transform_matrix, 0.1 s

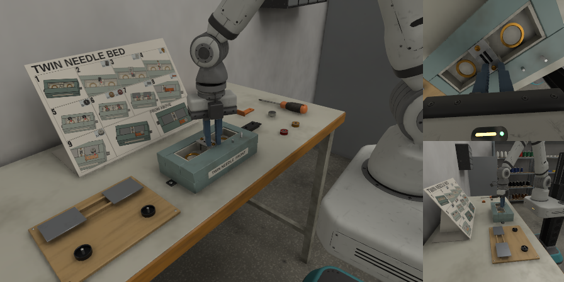R 459 162 874, 0 0 -100, -57 -82 0, 15. Base. Camera 38 640 1229, 58 -65 -49, -76 -65 -4
matrix: 0.821 -0.570 0.003 0.459 -0.570 -0.821 0.001 0.162 0.002 -0.002 -1.000 0.874; gripper: 0.015
base: 0.000 0.000 0.000

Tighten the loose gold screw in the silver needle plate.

matrix: 0.994 -0.109 0.002 0.458 -0.109 -0.994 0.002 0.162 0.002 -0.002 -1.000 0.874
